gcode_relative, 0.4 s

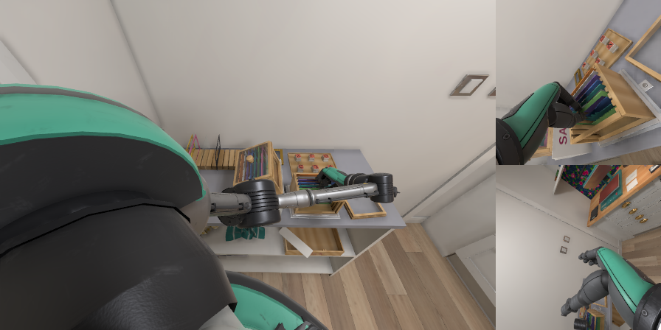R 418 -383 556, 52 86 3, 82 -48 -32, 96, tips 15 -12 123, 21 106 124, 4 106 125, -13 107 122, -28 104 102. L 527 151 124, -23 34 -91, -66 -74 -11, 0, tips 15 -41 125, 16 -55 127, 6 -44 66, -10 -42 59, -21 -39 54. Base. Head 45 46. Camera 58 57 670, 49 49 -72, 71 -71 0

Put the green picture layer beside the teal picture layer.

T2 G91 G1 X-1.4 Y-2.5 Z5.7 A0.0 B0.0 C0.0 S5.4
T2 M100 (thumb) -0.2 7.5 -0.8
T2 M100 (index) -1.1 -8.2 -2.2
T2 M100 (middle) 0.0 1.0 3.2
T2 M100 (ring) 0.4 -0.5 2.4
T2 M100 (little) -0.2 0.7 1.9
